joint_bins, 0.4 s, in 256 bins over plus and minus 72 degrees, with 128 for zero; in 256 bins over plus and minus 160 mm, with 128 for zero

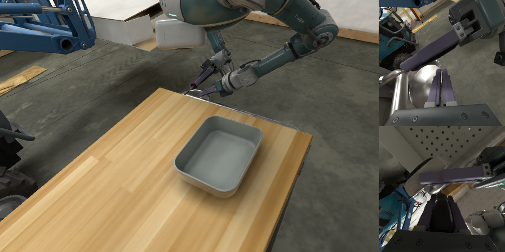R joints -44 20 -55 74 -152 -74 -172, 64 -43 901, 92 40 0, -28 64 71, 30. L joints -58 16 -30 114 -125 23 -116, 33 -38 844, 31 -76 -58, -93 -12 -35, 4. Torso joints 637. Camera 419 609 1395, -30 -66 -69, -84 53 -14

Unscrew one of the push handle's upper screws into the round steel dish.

128 130 125 127 130 125 138 0 128 128 128 128 128 128 128 0 128
